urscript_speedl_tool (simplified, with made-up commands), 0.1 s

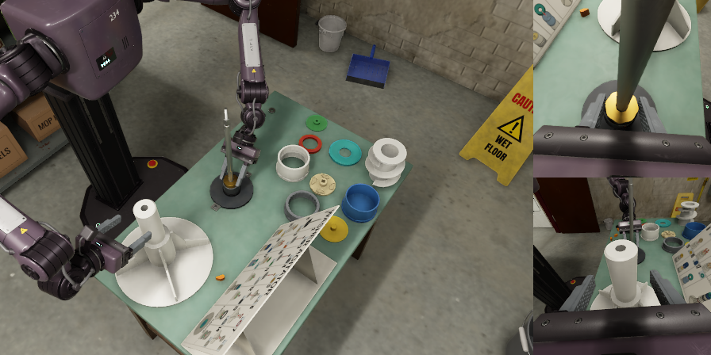R -301 938 511, 44 42 80, 88 0 -48, 81. L -87 1147 807, -32 70 -64, -89 0 45, 47. Base. Camera 1915, 2 82 58, 100 -2 0

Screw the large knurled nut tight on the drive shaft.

right: speedl(in_tool([0.000, 0.000, 0.000, 0.00, 0.00, 0.00]), a=5)
right: rq_move(67)
left: speedl(in_tool([-0.006, 0.003, -0.002, -0.26, 0.00, 0.29]), a=5)
left: rq_move(118)
set_base([0.000, 0.000, 0.00])
